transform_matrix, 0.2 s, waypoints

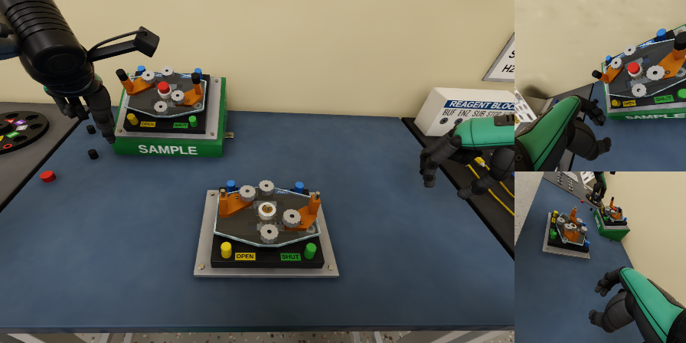R 359 -406 107, 0 1 -100, 77 64 1, 33, tips 15 23 124, 23 71 125, 7 71 125, -10 40 66, -21 39 60. L 618 123 106, 5 1 -100, -96 -28 -6, 30, tips 15 -25 124, 24 -69 125, 7 -70 125, -10 -41 66, -22 -39 60. Base. Head -16 32. Camera 175 -24 380, 69 -23 -68, -26 -96 5
right matrix: -0.643 0.766 0.000 0.359 0.766 0.643 0.012 -0.406 0.009 0.007 -1.000 0.107; gripper: 0.033; thumb: 0.015 0.023 0.124; index: 0.023 0.071 0.125; middle: 0.007 0.071 0.125; ring: -0.010 0.040 0.066; little: -0.021 0.039 0.060
left matrix: 0.285 -0.957 0.055 0.618 -0.959 -0.285 0.010 0.123 0.006 -0.055 -0.998 0.106; gripper: 0.030; thumb: 0.015 -0.025 0.124; index: 0.024 -0.069 0.125; middle: 0.007 -0.070 0.125; ring: -0.010 -0.041 0.066; little: -0.022 -0.039 0.060
base: 0.000 0.000 0.000
head: -0.273 0.558

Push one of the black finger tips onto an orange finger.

right matrix: -0.643 0.766 -0.001 0.359 0.766 0.643 0.011 -0.406 0.009 0.007 -1.000 0.107; index: 0.023 0.070 0.125
left matrix: 0.310 -0.948 0.071 0.652 -0.951 -0.310 0.007 0.162 0.015 -0.070 -0.997 0.084; ring: -0.010 -0.041 0.065; little: -0.021 -0.039 0.059
head: -0.275 0.556
